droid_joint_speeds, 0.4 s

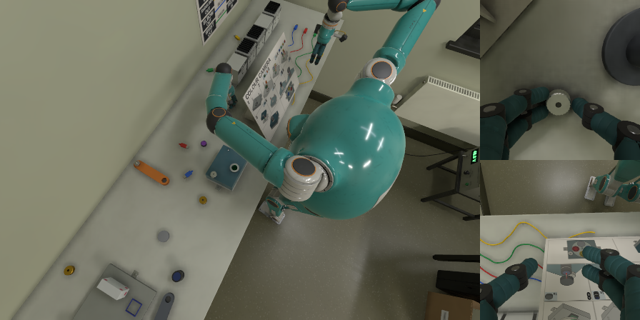R joints 106 112 -81 134 111 -88 -61, 300 -355 241, -1 0 -100, -25 97 1, 49, tips 0 -34 145, 12 33 147, -12 32 147. L joints 94 20 -83 57 -92 77 115, 548 -10 17, 0 0 -100, 53 85 0, 25, tips 0 22 145, 12 -20 147, -12 -20 147. Torso joints 463. Base. Camera 58 498 969, 23 -31 -92, -77 -64 2

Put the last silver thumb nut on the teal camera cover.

[0.00, 0.00, 0.00, 0.00, 0.00, 0.00, 0.00, 0.61, 0.000, 0.000, 0.000, 0.000, 0.000, 0.000, 0.000, 0.000, 0.000, 0.00, 0.00, 0.00, 0.00, 0.00, 0.00, 0.00, 0.98, 0.000, -0.057, -0.032, 0.000, 0.040, -0.021, 0.000, 0.041, -0.022, 0.000, 0.000, 0.000, 0.000]
